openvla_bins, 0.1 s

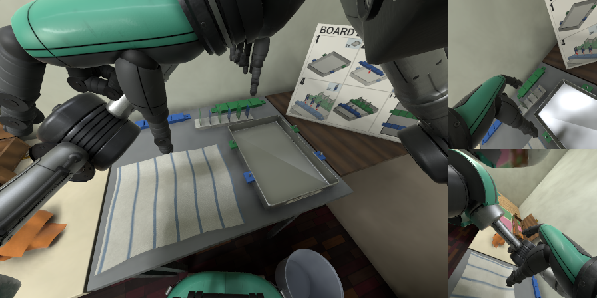R -121 -16 153, -44 59 67, -89 -20 -41, 96, tips 15 -12 123, 23 106 124, 6 106 125, -10 40 66, -21 39 60. L 68 -177 374, 1 65 76, -2 76 -65, 96, tips 15 12 123, 23 -106 124, 6 -106 125, -10 -40 66, -21 -39 60. Base. Head 1 32. Camera 371, -1 -65 -76

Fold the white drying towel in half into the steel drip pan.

131 140 132 129 135 115 255 128 128 128 128 128 128 128 128 128 128 128 128 128 128 128 128 128 128 128 128 128 255 128 128 128 128 128 128 128 128 128 128 128 128 128 128 128 128 128 128 128 128
